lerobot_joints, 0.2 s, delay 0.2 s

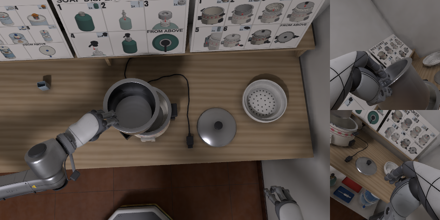R joints 36 147 -84 138 -8 5 113, 327 -503 1074, 0 0 -100, 100 0 0, 104, tips 9 -10 133, 25 112 135, 7 113 135, -11 113 131. L joints 60 50 -60 123 31 -41 52, 631 -17 1105, 34 -42 -84, -54 65 -53, 0, tips 17 -43 133, 27 -59 135, 9 -59 136, -11 -46 60. Torso joints 735. Base. Camera 467 -174 2018, 21 -2 -98, -6 -100 0
{"right_j1.pos": 35.5, "right_j2.pos": 146.9, "right_j3.pos": -84.4, "right_j4.pos": 138.2, "right_j5.pos": -8.2, "right_j6.pos": 5.2, "right_j7.pos": 112.5, "right_grip.pos": 100, "right_thumb_x.pos": 8.8, "right_thumb_y.pos": -9.9, "right_thumb_z.pos": 133.1, "right_index_x.pos": 24.9, "right_index_y.pos": 112.3, "right_index_z.pos": 134.9, "right_middle_x.pos": 6.5, "right_middle_y.pos": 112.7, "right_middle_z.pos": 135.3, "right_ring_x.pos": -11.4, "right_ring_y.pos": 113.1, "right_ring_z.pos": 131.3, "left_j1.pos": 60.3, "left_j2.pos": 50.0, "left_j3.pos": -59.6, "left_j4.pos": 123.1, "left_j5.pos": 30.6, "left_j6.pos": -40.7, "left_j7.pos": 51.7, "left_grip.pos": 0, "left_thumb_x.pos": 17.5, "left_thumb_y.pos": -43.5, "left_thumb_z.pos": 132.9, "left_index_x.pos": 26.8, "left_index_y.pos": -59.0, "left_index_z.pos": 135.2, "left_middle_x.pos": 8.8, "left_middle_y.pos": -58.6, "left_middle_z.pos": 135.5, "left_ring_x.pos": -10.7, "left_ring_y.pos": -46.3, "left_ring_z.pos": 59.9, "t1.pos": 734.5, "forward.pos": 0.0, "left.pos": 0.0, "turn_left.pos": 0.0}

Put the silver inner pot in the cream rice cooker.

{"right_j1.pos": 35.7, "right_j2.pos": 147.0, "right_j3.pos": -84.5, "right_j4.pos": 138.3, "right_j5.pos": -8.3, "right_j6.pos": 5.2, "right_j7.pos": 112.5, "right_grip.pos": 100, "right_thumb_x.pos": 8.8, "right_thumb_y.pos": -9.9, "right_thumb_z.pos": 133.1, "right_index_x.pos": 24.9, "right_index_y.pos": 112.2, "right_index_z.pos": 134.9, "right_middle_x.pos": 6.5, "right_middle_y.pos": 112.7, "right_middle_z.pos": 135.4, "right_ring_x.pos": -11.4, "right_ring_y.pos": 113.0, "right_ring_z.pos": 131.4, "left_j1.pos": 61.1, "left_j2.pos": 43.3, "left_j3.pos": -60.3, "left_j4.pos": 118.7, "left_j5.pos": 27.3, "left_j6.pos": -42.6, "left_j7.pos": 52.1, "left_grip.pos": 1, "left_thumb_x.pos": 19.5, "left_thumb_y.pos": -68.5, "left_thumb_z.pos": 121.9, "left_index_x.pos": 22.3, "left_index_y.pos": -43.3, "left_index_z.pos": 128.2, "left_middle_x.pos": 5.8, "left_middle_y.pos": -43.6, "left_middle_z.pos": 126.5, "left_ring_x.pos": -10.7, "left_ring_y.pos": -46.3, "left_ring_z.pos": 59.8, "t1.pos": 734.6, "forward.pos": -0.1, "left.pos": -0.1, "turn_left.pos": 0.0}
